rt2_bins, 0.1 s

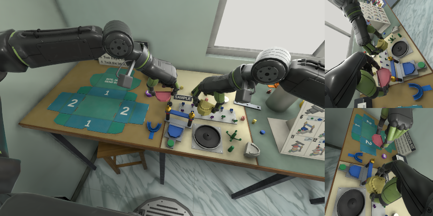R 444 -74 179, 0 -1 -100, 44 90 -1, 46, tips 15 14 124, 24 74 126, 6 77 125, -10 43 56, -22 42 51. L 444 73 216, 19 2 -98, -19 98 -2, 34, tips 15 -11 124, 15 -77 125, 6 -43 69, -10 -41 61, -22 -40 56. Base. Camera 94 18 561, 63 11 -77, 17 -98 0

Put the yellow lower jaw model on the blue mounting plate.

0 128 128 128 128 128 128 172 128 128 128 128 128 128 128 128 128 128 128 128 128 128 128 128 128 128 128 128 128 203 128 128 128 128 128 128 128 128 128 128 128 128 128 128 128 122 133 128
